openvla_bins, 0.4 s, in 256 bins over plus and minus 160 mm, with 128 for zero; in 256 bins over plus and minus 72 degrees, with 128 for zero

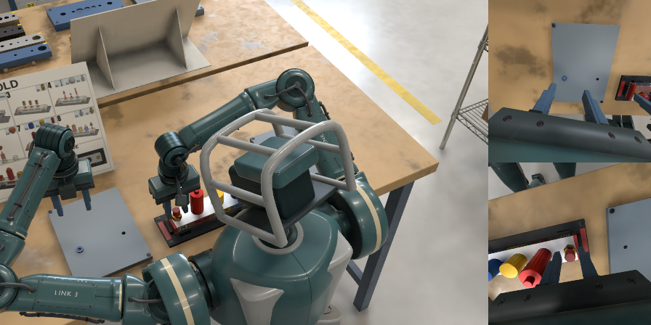R -165 117 1373, -4 70 72, -87 33 -36, 32. L -384 100 1271, -3 69 72, 95 -20 23, 50. Base. Camera 1138, 3 -70 -72

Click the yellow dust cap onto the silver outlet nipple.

128 123 123 128 128 128 74 128 128 128 128 128 128 117 128 128 128
